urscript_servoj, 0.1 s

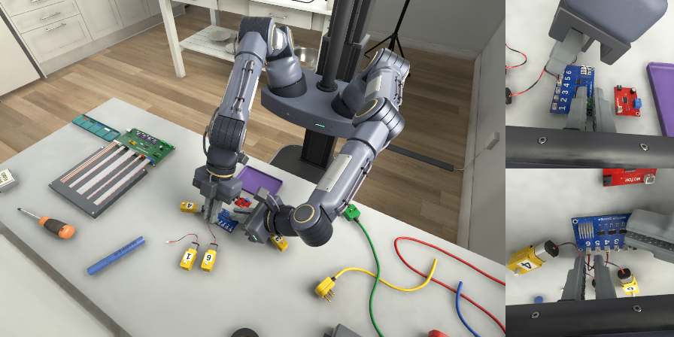R joints -24 72 -17 42 -14 48 24, 740 -24 29, 45 0 -89, 1 100 0, 10. L joints 6 82 18 23 21 79 82, 697 27 22, 0 -85 -53, -100 0 0, 6. Torso joints 425. Camera 989 257 610, -57 -35 -74, -52 85 -1
servoj([-0.4138, 1.2519, -0.3007, 0.7320, -0.2457, 0.8450, 0.4263]) # right
rq_move(233) # right
servoj([0.0961, 1.4333, 0.3083, 0.3945, 0.3596, 1.3719, 1.4387]) # left
rq_move(240) # left
set_torso([0.425])

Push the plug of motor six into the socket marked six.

servoj([-0.4131, 1.2518, -0.3002, 0.7299, -0.2455, 0.8482, 0.4249]) # right
rq_move(240) # right
servoj([0.0949, 1.4403, 0.3020, 0.3919, 0.3519, 1.3697, 1.4408]) # left
rq_move(245) # left
